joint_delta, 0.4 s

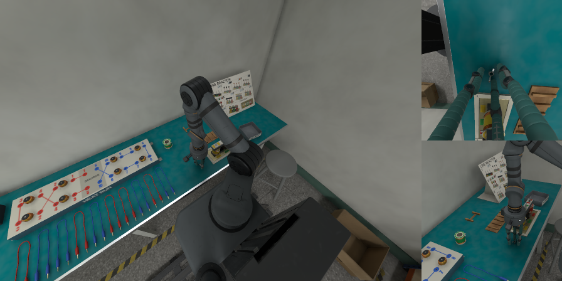R joints 57 -71 47 136 5 -4 53, 396 -74 17, 1 0 -100, 67 74 0, 38. Torso joints 801. Camera 2 125 828, 50 -35 -79, -58 -82 0

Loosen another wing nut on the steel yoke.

R340740350617553535424500
